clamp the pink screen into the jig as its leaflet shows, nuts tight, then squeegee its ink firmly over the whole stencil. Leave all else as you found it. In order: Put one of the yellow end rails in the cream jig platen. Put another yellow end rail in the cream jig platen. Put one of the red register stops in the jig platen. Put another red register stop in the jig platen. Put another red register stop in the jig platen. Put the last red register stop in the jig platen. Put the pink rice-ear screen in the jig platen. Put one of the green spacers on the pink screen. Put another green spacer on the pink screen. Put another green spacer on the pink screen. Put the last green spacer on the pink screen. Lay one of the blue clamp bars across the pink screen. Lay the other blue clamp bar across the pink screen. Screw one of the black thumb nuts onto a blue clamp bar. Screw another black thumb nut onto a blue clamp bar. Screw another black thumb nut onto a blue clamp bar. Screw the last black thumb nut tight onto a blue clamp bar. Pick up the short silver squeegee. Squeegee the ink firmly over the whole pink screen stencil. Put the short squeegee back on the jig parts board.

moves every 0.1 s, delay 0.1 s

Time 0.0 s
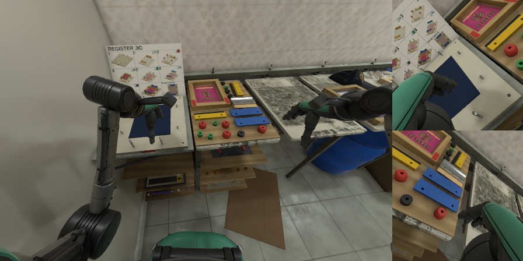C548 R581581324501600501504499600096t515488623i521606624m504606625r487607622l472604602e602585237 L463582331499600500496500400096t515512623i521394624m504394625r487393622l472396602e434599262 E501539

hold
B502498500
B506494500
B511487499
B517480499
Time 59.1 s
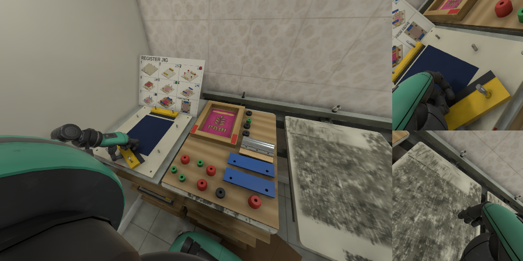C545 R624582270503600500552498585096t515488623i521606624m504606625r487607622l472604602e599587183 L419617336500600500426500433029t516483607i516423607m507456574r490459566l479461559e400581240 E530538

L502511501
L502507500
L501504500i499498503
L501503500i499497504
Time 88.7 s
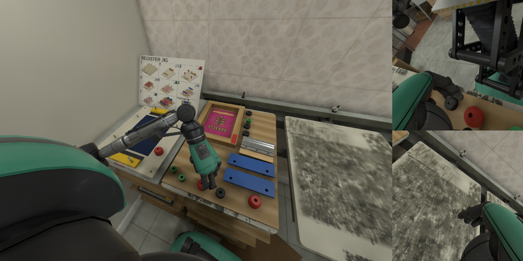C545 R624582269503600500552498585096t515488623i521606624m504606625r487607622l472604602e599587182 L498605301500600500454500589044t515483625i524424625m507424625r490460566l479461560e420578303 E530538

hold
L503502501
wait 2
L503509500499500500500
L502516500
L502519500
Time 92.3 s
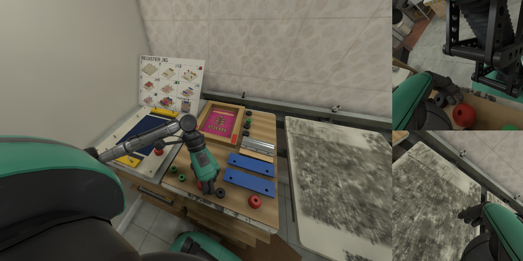C545 R624582269503600500552498585096t515488623i521606624m504606625r487607622l472604602e599587182 L497614300499600500455499589044t515483625i524424625m507424625r490460566l479461560e418580300 E530538

hold
hold
L502491502
L503480502
L503468502
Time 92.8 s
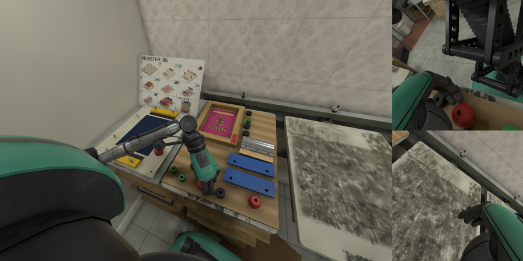C545 R624582269503600500552498585096t515488623i521606624m504606625r487607622l472604602e599587182 L497613300499600500455499589044t515483625i524424625m507424625r490460566l479461560e418580300 E530538

L504464502
L503465502499499499500
L503473502
L503495502
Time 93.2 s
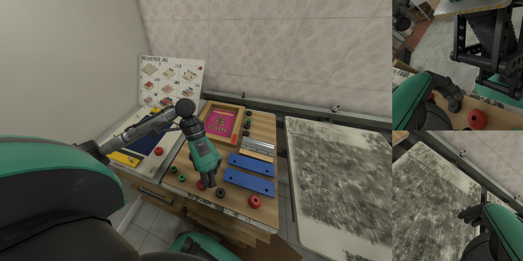C545 R624582269503600500552498585096t515488623i521606624m504606625r487607622l472604602e599587182 L497599301500600500454500589044t515483625i524424625m507424625r490460566l479461560e420577305 E530538

L504516502
L503528502
L503527501
L503518501
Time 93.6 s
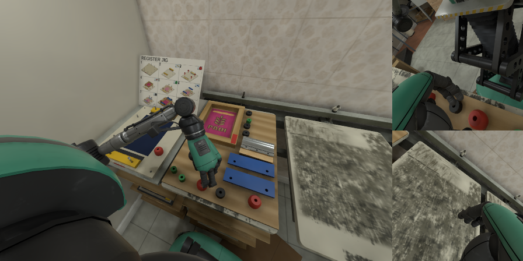C545 R624582269503600500552498585096t515488623i521606624m504606625r487607622l472604602e599587182 L497601301500600500454500589044t515483625i524424625m507424625r490460566l479461560e420577304 E530538

hold
hold
hold
L503509502
L503516501
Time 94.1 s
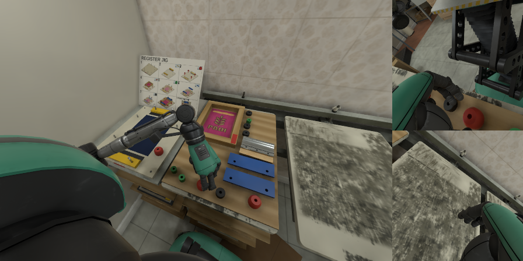C545 R624582269503600500552498585096t515488623i521606624m504606625r487607622l472604602e599587182 L497605301500600500454500589044t515483625i524424625m507424625r490460566l479461560e419578303 E530538

L502519501
L502517501
L503515501
L503514501
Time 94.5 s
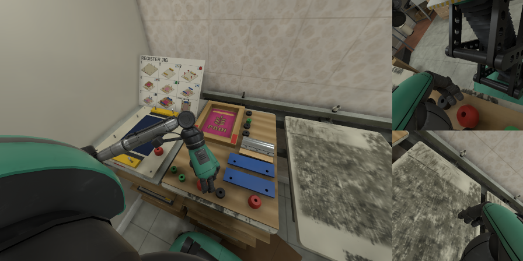C545 R624582269503600500552498585096t515488623i521606624m504606625r487607622l472604602e599587182 L497611301500600500454500589044t515483625i524424625m507424625r490460566l479461560e418579301 E530538

L503510501
hold
hold
hold
L503492502
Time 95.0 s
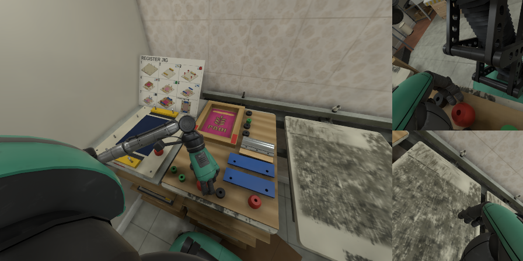C545 R624582269503600500552498585096t515488623i521606624m504606625r487607622l472604602e599587182 L497614301500600500454500589044t515483625i524424625m507424625r490460566l479461560e418580300 E530538

L503480502
L503469502
L503465502
L504465502
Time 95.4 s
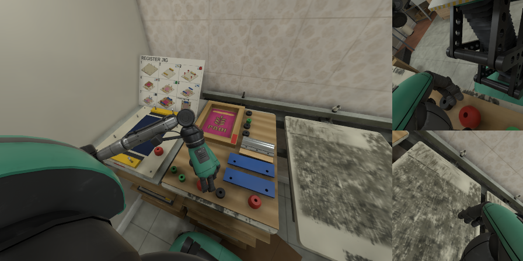C545 R624582269503600500552498585096t515488623i521606624m504606625r487607622l472604602e599587182 L497607301500600500454500589044t515483625i524424625m507424625r490460566l479461560e418578302 E530538

L504473502
L504495501
L504517501
L503528501
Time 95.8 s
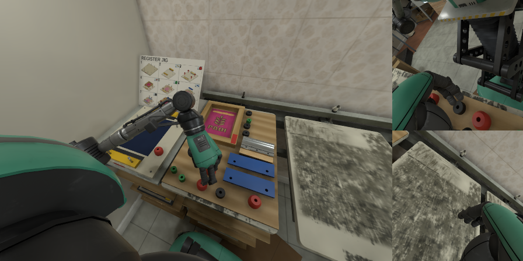C545 R624582269503600500552498585096t515488623i521606624m504606625r487607622l472604602e599587182 L497596301500600500454500589044t515483625i524424625m507424625r490460566l479461560e421576305 E530538

L503527502
L503517502
L503508502
hold
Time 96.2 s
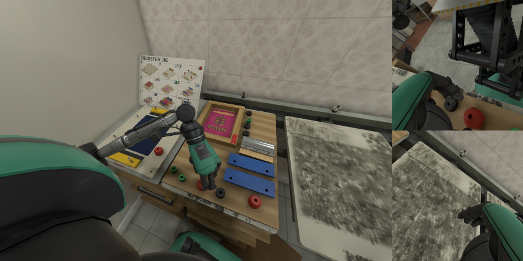C545 R624582269503600500552498585096t515488623i521606624m504606625r487607622l472604602e599587182 L498605301500600500454500589044t515483625i524424625m507424625r490460566l479461560e419578303 E530538

L503502501
L503503501
L503509501500500501500
L503515501
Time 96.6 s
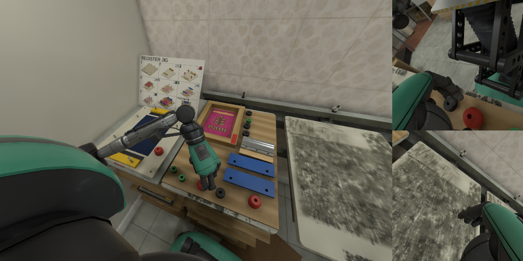C545 R624582269503600500552498585096t515488623i521606624m504606625r487607622l472604602e599587182 L497606301500600500454500589044t515483625i524424625m507424625r490460566l479461560e419578302 E530538

L503517501
L502517501
L502516501
L502515501
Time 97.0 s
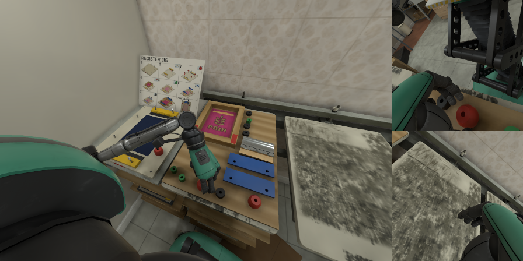C545 R624582269503600500552498585096t515488623i521606624m504606625r487607622l472604602e599587182 L497612300499600500454499589044t515483625i524424625m507424625r490460566l479461560e418579301 E530538

L503510501
hold
hold
hold
L504505501499499500500
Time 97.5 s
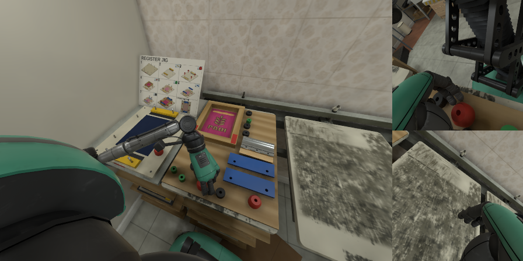C545 R624582269503600500552498585096t515488623i521606624m504606625r487607622l472604602e599587182 L497614300499600501454499589044t515483625i524424625m507424625r490460566l479461560e418580300 E530538

L505508501
L504507501499499499500
L503504502
hold
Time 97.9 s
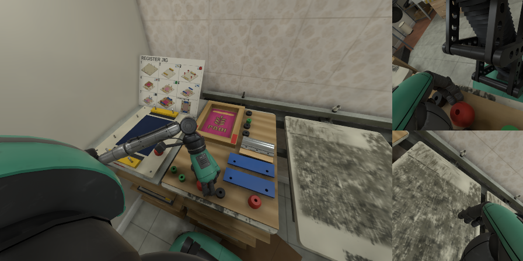C545 R624582269503600500552498585096t515488623i521606624m504606625r487607622l472604602e599587182 L498616300500600500454500589044t515483625i524424625m507424625r490460566l479461560e418580300 E530538

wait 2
Lt500497500i500503500m500503500
Lt500494500i500505500m500505500
L503502501
Lt500495500i500505500m500505500
